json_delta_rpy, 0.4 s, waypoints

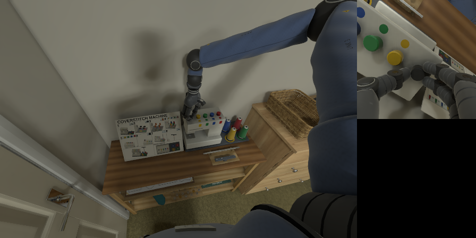R 723 -235 276, 0 0 -100, -50 86 0, 21, tips 0 -22 175, 15 21 177, -15 22 177. Base. Camera 137 -24 876, 68 -15 -71, -22 -98 0

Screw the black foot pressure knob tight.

{"arm": {"position": {"x": 1.4, "y": 1.5, "z": -0.3}, "rotation": {"roll": 0.1, "pitch": 0.1, "yaw": 45.5}, "thumb": {"thumb_x": 0.0, "thumb_y": -0.1, "thumb_z": 0.5}, "index": {"index_x": 0.0, "index_y": 0.3, "index_z": 0.6}, "middle": {"middle_x": 0.0, "middle_y": 0.0, "middle_z": 0.7}}, "base": {"forward": 0.0, "left": 0.1, "turn_left": 0.0}}
